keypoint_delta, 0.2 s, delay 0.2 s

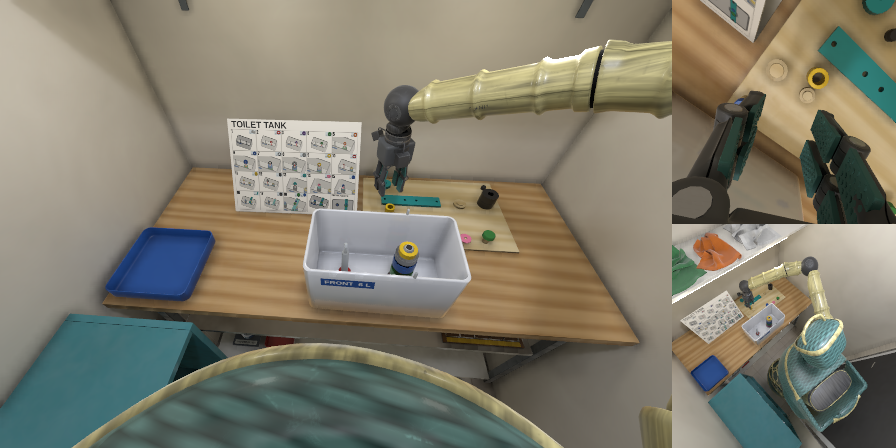R 153 529 611, 0 100 -1, 95 0 31, 44. Base. Camera 702, 0 75 66, 100 0 0

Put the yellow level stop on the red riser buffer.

R528574545501499503502499499 B500500500
